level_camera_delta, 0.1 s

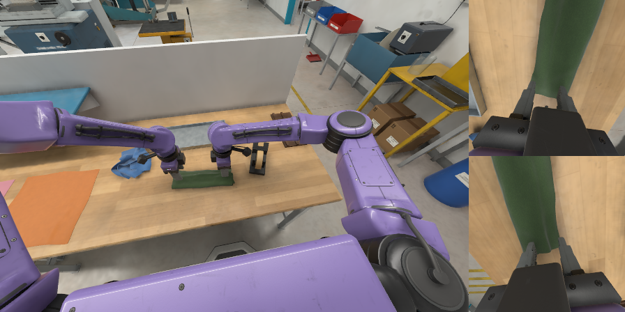R -41 573 335, 0 100 0, -9 0 100, 43. L -230 573 317, 0 100 0, 9 0 -100, 42. Base. Head -10 55. Camera 623, 0 82 57, 100 0 0

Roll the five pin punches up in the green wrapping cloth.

R501516490500502500500 L504516493500502500500 B500500500
